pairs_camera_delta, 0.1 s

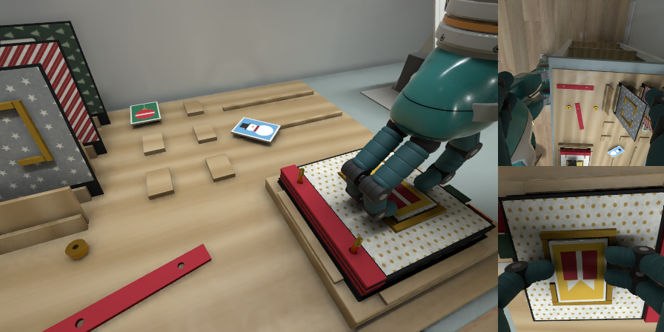R 158 33 251, 2 75 66, -93 26 -27, 44, tips 0 -33 131, 12 29 131, -12 29 131. L -385 -51 -106, 0 74 67, -38 -63 68, 126, tips 0 75 145, 12 -74 147, -12 -74 147. Base. Head -22 42. Camera 245, 0 -74 -67

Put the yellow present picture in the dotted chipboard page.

R: position x=+0 y=+2 z=+1 rotation rx=+0.1 ry=-0.1 rz=+0.0 grip=-15 thumb thumb_x=+0 thumb_y=+4 thumb_z=-1 index index_x=+0 index_y=-3 index_z=-1 middle middle_x=+0 middle_y=-3 middle_z=+0 | L: position x=+0 y=+0 z=+0 | base forward=+0 left=+0 turn_left=+0.0 | head pan=+0.1 tilt=-0.1
